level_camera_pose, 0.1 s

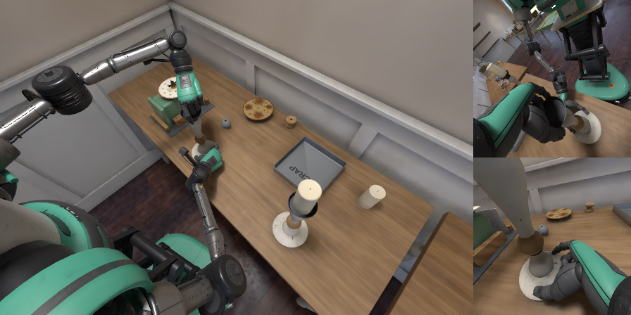R -193 768 512, -41 69 60, 81 -2 58, 54, tips 25 2 125, 20 97 125, 6 44 65, -10 41 58, -21 41 53. L -203 542 533, 0 100 -1, -19 1 98, 41, tips 16 -9 124, 17 -85 125, 7 -44 66, -10 -42 59, -22 -41 54. Base. Camera 794, -7 84 53, 100 8 0
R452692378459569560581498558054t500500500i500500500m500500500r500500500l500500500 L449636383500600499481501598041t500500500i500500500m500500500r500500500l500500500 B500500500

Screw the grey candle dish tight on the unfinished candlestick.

R452696377458570558581500558039t491510501i496484501m500501498r500500499l500501498 L450635383499600498480502598027t498497500i499501500l500500501
